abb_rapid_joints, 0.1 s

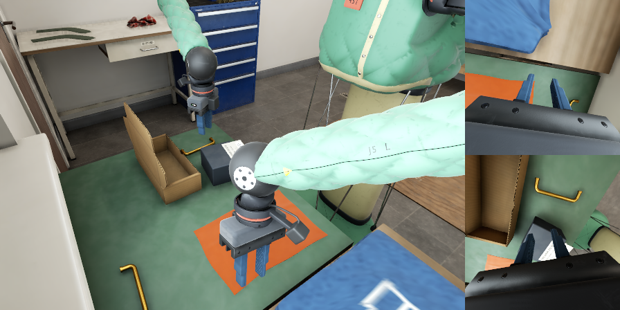R joints 87 48 -110 122 75 -72 -44, 609 -165 894, 0 0 -100, -85 -52 0, 34. L joints 99 45 -125 104 71 -67 -26, 786 309 887, 18 24 -95, 98 -4 17, 34. Torso joints 749. Base. Camera 974 514 1374, -45 -65 -61, -83 56 1
T_ROB_R: MoveAbsJ [87.2,47.8,-110.2,122.4,75.4,-72.1,-44.0], vmax, fine, tool0;
T_ROB_R: g_MoveTo 33.9;
T_ROB_L: MoveAbsJ [98.8,45.1,-125.3,104.0,71.1,-67.5,-25.9], vmax, fine, tool0;
T_ROB_L: g_MoveTo 33.8;
Set_torso [749.3];
Set_base [0.0,0.0,0.0];

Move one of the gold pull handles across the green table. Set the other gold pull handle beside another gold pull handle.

T_ROB_R: MoveAbsJ [87.5,49.9,-112.2,122.7,74.5,-70.6,-61.9], vmax, fine, tool0;
T_ROB_L: MoveAbsJ [97.2,39.9,-123.8,98.7,72.1,-67.4,-28.8], vmax, fine, tool0;
Set_torso [748.5];
